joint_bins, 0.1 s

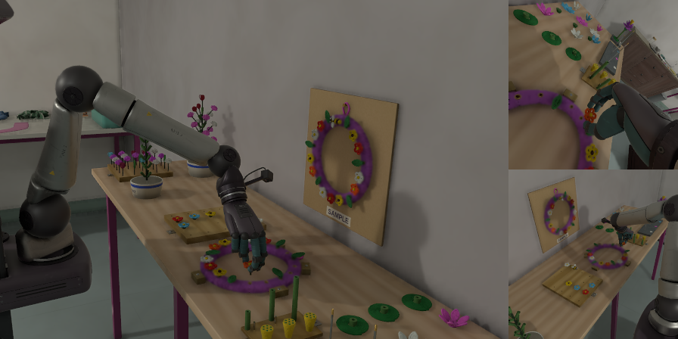R joints 61 25 32 96 -57 56 91, 426 -375 73, 0 -1 -100, -6 -100 1, 26, tips 15 25 125, 23 67 125, 6 67 125, -10 42 59, -21 41 53. Torso joints 467. Base. Camera -92 -1206 557, 51 82 -26, 85 -52 3

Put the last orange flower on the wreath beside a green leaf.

130 130 131 129 125 128 131 30 128 128 128 128 128 128 128 128 128 128 128 128 128 128 128 128 128 128 128
